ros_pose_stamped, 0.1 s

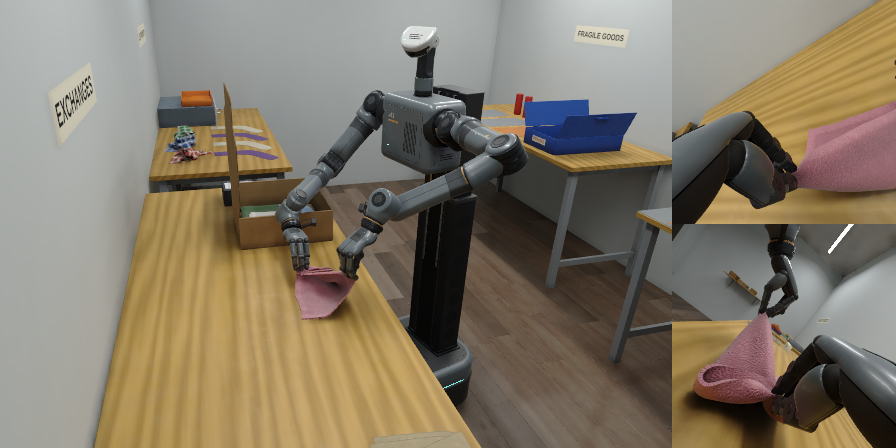R 580 129 64, 13 54 -83, 21 80 56, 0, tips 16 34 123, 24 49 124, 6 49 125, -13 48 121. L 536 338 133, 0 0 -100, -99 -13 0, 0, tips 17 -34 123, 24 -50 125, 6 -49 125, -13 -47 121. Base. Camera 1207 1431 860, -45 -79 -41, -87 49 1
right_pose: {position: {x: 0.5795, y: 0.1287, z: 0.0638}, orientation: {x: 0.121, y: 0.949, z: 0.288, w: 0.034}}
right_gripper: {position: 0.0000}
right_thumb: {thumb_x: 0.0162, thumb_y: 0.0343, thumb_z: 0.1228}
right_index: {index_x: 0.0236, index_y: 0.0488, index_z: 0.1243}
right_middle: {middle_x: 0.0056, middle_y: 0.0487, middle_z: 0.1251}
right_ring: {ring_x: -0.0126, ring_y: 0.0476, ring_z: 0.1212}
left_pose: {position: {x: 0.5363, y: 0.3376, z: 0.1328}, orientation: {x: -0.753, y: 0.658, z: 0.001, w: 0.001}}
left_gripper: {position: 0.0000}
left_thumb: {thumb_x: 0.0167, thumb_y: -0.0341, thumb_z: 0.1228}
left_index: {index_x: 0.0237, index_y: -0.0496, index_z: 0.1247}
left_middle: {middle_x: 0.0056, middle_y: -0.0488, middle_z: 0.1247}
left_ring: {ring_x: -0.0126, ring_y: -0.0475, ring_z: 0.1211}
base: {forward: 0.0000, left: 0.0000, turn_left: 0.000}

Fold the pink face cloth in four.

right_pose: {position: {x: 0.5752, y: 0.1169, z: 0.0554}, orientation: {x: 0.122, y: 0.953, z: 0.275, w: 0.032}}
right_thumb: {thumb_x: 0.0214, thumb_y: 0.0664, thumb_z: 0.1079}
right_index: {index_x: 0.0216, index_y: 0.0283, index_z: 0.1132}
right_middle: {middle_x: 0.0056, middle_y: 0.0377, middle_z: 0.1188}
right_ring: {ring_x: -0.0131, ring_y: 0.0475, ring_z: 0.1212}
left_pose: {position: {x: 0.5254, y: 0.3235, z: 0.1256}, orientation: {x: -0.759, y: 0.651, z: 0.001, w: 0.001}}
left_thumb: {thumb_x: 0.0214, thumb_y: -0.0663, thumb_z: 0.1078}
left_index: {index_x: 0.0216, index_y: -0.0278, index_z: 0.1134}
left_middle: {middle_x: 0.0056, middle_y: -0.0381, middle_z: 0.1182}
left_ring: {ring_x: -0.0131, ring_y: -0.0482, ring_z: 0.1211}
